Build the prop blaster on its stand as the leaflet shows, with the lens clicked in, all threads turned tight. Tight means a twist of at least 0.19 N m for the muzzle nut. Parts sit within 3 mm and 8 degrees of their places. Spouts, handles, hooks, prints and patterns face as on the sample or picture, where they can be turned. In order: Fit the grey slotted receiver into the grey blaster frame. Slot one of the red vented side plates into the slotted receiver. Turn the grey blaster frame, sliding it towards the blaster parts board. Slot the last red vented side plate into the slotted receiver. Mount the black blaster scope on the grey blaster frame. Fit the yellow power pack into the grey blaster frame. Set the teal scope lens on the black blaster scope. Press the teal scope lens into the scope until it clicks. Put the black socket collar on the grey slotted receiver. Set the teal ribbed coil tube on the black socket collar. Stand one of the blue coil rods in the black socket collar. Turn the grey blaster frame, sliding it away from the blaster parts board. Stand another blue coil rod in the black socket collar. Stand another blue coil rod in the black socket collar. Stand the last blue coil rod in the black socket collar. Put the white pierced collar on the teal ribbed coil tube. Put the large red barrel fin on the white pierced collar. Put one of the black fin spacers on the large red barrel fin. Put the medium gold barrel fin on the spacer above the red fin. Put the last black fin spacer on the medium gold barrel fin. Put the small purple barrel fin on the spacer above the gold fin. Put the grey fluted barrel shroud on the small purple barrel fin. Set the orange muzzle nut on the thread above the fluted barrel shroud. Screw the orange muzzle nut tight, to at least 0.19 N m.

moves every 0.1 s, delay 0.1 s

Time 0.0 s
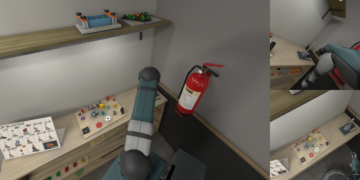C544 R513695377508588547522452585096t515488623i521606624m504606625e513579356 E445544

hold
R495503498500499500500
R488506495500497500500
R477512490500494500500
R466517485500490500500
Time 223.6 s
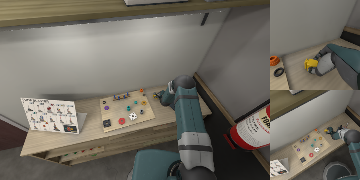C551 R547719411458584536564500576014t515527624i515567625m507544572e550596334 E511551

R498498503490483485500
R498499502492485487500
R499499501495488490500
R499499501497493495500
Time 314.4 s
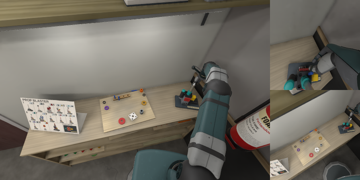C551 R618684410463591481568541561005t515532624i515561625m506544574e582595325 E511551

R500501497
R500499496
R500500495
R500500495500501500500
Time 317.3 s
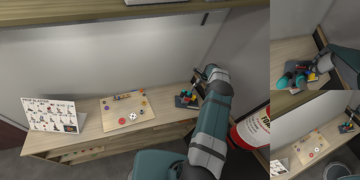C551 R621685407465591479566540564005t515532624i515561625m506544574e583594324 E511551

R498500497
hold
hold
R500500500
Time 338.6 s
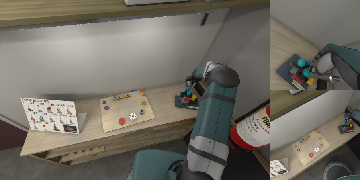C551 R606682404511597478513521597009t515530624i515563626m507544574e573573321 E511551

R500483500
R500482500
R500483500
R500487499
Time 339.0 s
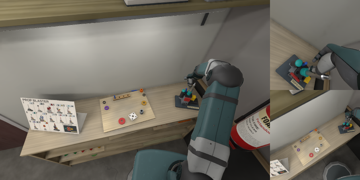C551 R606675404511597478513520597008t515530624i515563626m507544574e572569319 E511551

R500492500
hold
hold
hold
hold
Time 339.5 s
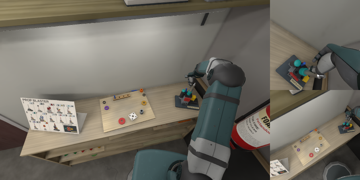C551 R606672404511597478513521597008t515530624i515563626m507544574e571567318 E511551

R496505499t500498500i500502500
R491509499500499500500
R491511500
R494510500500499500500
R498507500
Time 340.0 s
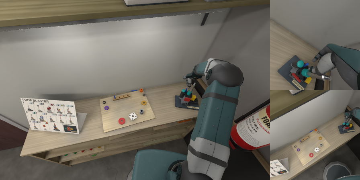C551 R603676403511597478512521597011t515529624i516565626m507544574e571568319 E511551

hold
R500500500
hold
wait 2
R500505500
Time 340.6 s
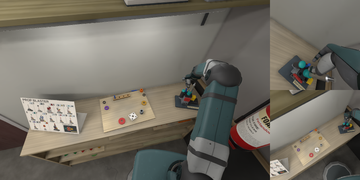C551 R602677403511597478512521597011t515529624i516565626m507544574e571569319 E511551

R500511499
R500513500
R500512500
R500507500
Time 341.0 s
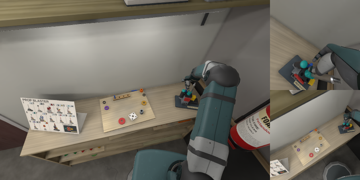C551 R602682403511597478512521597011t515529624i516565626m507544574e571571320 E511551

hold
hold
Rt500506500i500494500
hold
Rt500505500i500493500
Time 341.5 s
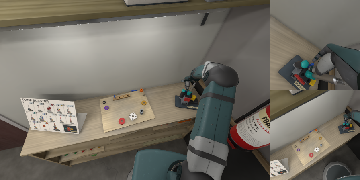C551 R602683403511597478512521597007t515531625i515562626m507544574e571572321 E511551

Rt500505500i501493500
Rt500505500i501493500
Rt501502499i501495498
Rt501506498i501492497m500500498
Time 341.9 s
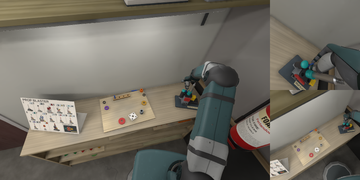C551 R602683403511597478512521597001t515534625i516557627m507544574e571572321 E511551

Rt501509496i501492496m500500497
Rm500500497
Rt501510497i502491497m500500497
Rm500500497
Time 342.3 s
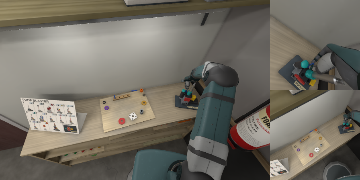C551 R602683403511597478512521597000t515535624i516556626m507544571e571572321 E511551

Rm500500497
hold
Ri501490497m500500497
R503500500
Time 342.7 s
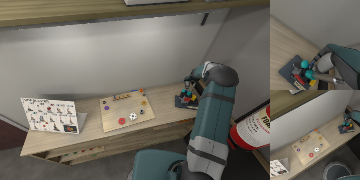C551 R602683403511597478512521597000t515535624i517556626m507544568e571572321 E511551

R506499500500501500500t501508498m500500497
R507499499
R506499499500501500500m500501498
hold
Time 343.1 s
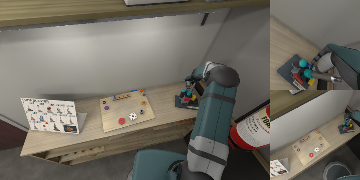C551 R605682403511597478513521597000t515535624i516556626m507544565e572572321 E511551

hold
hold
hold
hold
Rt500505499i500496499
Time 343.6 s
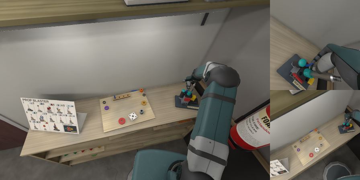C551 R605682403511597478513521597001t515535624i516556626m507545564e572572321 E511551

Rt500501500i500499500
Rt500498500i500502500
Rt500496500i500504500
Rt500494499i499508499m500500502
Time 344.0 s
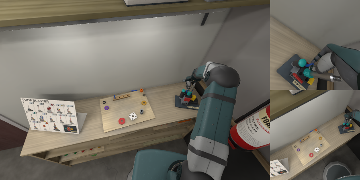C551 R605682403511597478513521597003t515533625i516558626m507545564e572572321 E511551

Rt500496500i499506499m500499505
Rt500499500m500499504
Rt500502500i499500500m500498505
R500497500i500499500m500499504
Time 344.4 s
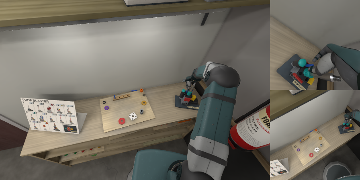C551 R605682403511597478513521597010t515529624i515564625m507544568e572572321 E511551

R500492500m500499504
R500486500
R500481500m499500502
R500480500
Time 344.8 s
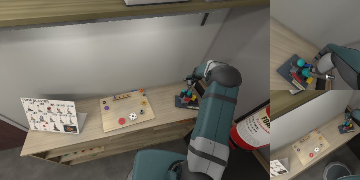C551 R605678403511597478513521597007t515531624i515563625m507542572e572571320 E511551

R500484500m500501501
R500490500m500501501
hold
hold
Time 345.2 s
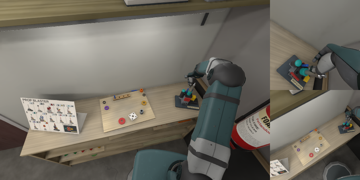C551 R605672403511597478513520597008t515531624i515563625m506543574e571567318 E511551

hold
hold
hold
hold
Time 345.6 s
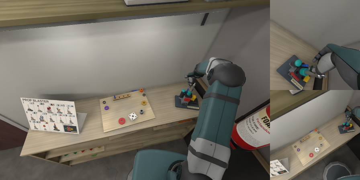C551 R605672403511597478513521597008t515531624i516563625m506543574e571567318 E511551

hold
R492502500500498500500t500498500i500502500
R481504500500496499500
R466506500501493499500t500498500
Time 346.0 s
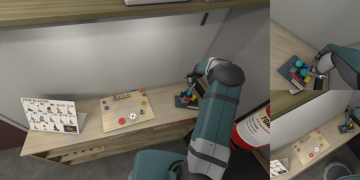C551 R603673403512597478511521597009t515530624i516564625m506543574e570567318 E511551

R453509500502491498500
R443511500503488498500
R436513500503486498500
R433514500503486498500
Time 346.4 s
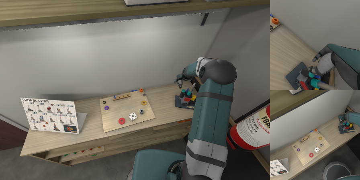C551 R583677403517597483497517598011t515528624i516565625m506543574e563564318 E511551

R432514500503485498500
R431513500503485498500
R431513500503485499500
R432514500503485499500
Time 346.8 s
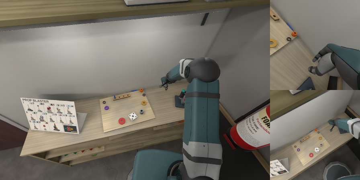C551 R555683404523597492476513596011t515528624i516565625m506543574e550563320 E511551

R432513500503485499500
R432513500503485499500
R432513500504485499500
R432513500504485499500
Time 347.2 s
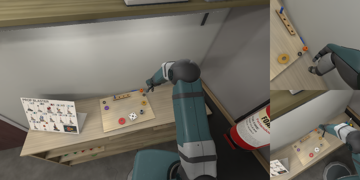C551 R527689404526597502455510589011t515528624i516565625m506543574e537566322 E511551

R431514499504486499500
R432514499504486500500
R432513499504486500500
R432513499504487500500
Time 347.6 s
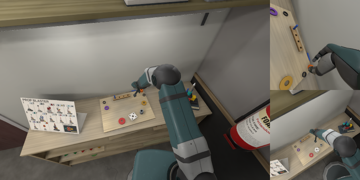C551 R499694405526596513437506578011t515528624i516565625m506543574e524573324 E511551

R433513499504487500500
R433513499504487500500
R434513499504488500500
R440513499504489500500
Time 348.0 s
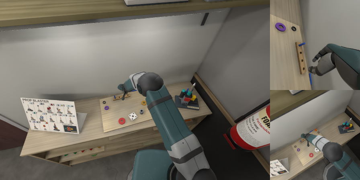C551 R470700406523595523424503564011t515528624i516565625m506543574e511582323 E511551

R449511499503491500500
R463507499503494501500
R476504499502496501500
R488502499
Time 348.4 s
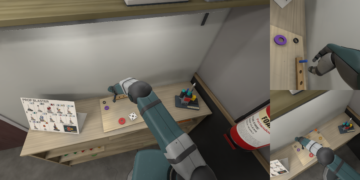C551 R452704406520593529417500555011t515528624i516565625m506543574e501593322 E511551

hold
hold
hold
hold
R499509499
